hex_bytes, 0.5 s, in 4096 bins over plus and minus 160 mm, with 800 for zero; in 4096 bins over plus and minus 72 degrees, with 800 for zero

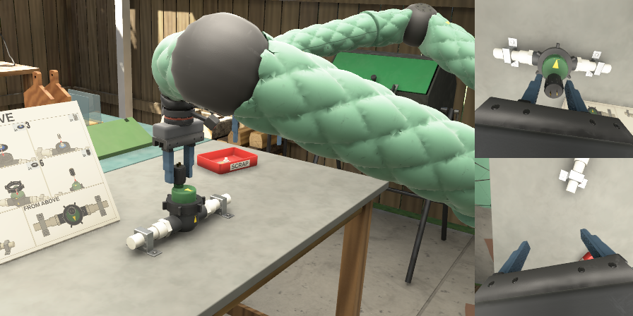R 62 342 1267, 0 100 0, -99 0 10, 100. L -118 381 1083, 0 100 0, -66 0 -75, 45. Camera 511, 1 30 95, 100 -3 0

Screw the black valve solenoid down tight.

8008008008008008001658F089A54180080080096D
